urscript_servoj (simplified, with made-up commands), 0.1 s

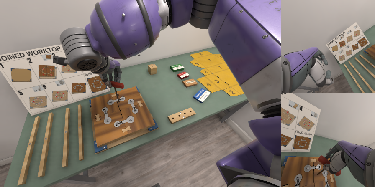R joints 131 18 -112 108 71 -90 124, 493 -38 192, 0 0 -100, 84 -55 0, 12, tips 17 32 124, 24 60 126, 4 58 125, -12 56 118. L joints 132 86 -68 110 91 -96 23, 397 401 408, 0 0 -100, -100 0 0, 12, tips 18 -28 106, 18 -66 108, 6 -43 74, -10 -40 65. Torso joints 469. Base. Head -22 49. Camera 141 -29 504, 61 -24 -76, -37 -93 0
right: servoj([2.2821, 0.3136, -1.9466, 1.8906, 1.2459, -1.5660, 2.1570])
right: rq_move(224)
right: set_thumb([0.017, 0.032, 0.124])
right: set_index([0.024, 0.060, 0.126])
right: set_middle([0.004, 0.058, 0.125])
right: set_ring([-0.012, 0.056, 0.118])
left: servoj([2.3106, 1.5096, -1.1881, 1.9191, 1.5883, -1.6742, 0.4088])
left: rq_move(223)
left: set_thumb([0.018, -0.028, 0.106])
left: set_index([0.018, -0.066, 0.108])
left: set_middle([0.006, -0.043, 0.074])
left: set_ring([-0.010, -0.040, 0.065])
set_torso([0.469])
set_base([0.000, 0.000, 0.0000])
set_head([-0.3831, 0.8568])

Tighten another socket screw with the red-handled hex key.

right: servoj([2.2948, 0.3684, -1.9370, 1.9422, 1.1891, -1.4815, 2.0161])
right: rq_move(254)
right: set_thumb([0.017, 0.058, 0.114])
right: set_index([0.020, 0.042, 0.119])
right: set_middle([0.005, 0.052, 0.122])
right: set_ring([-0.012, 0.054, 0.118])
left: rq_move(222)
left: set_thumb([0.018, -0.027, 0.107])
left: set_index([0.018, -0.065, 0.108])
set_head([-0.3805, 0.8567])
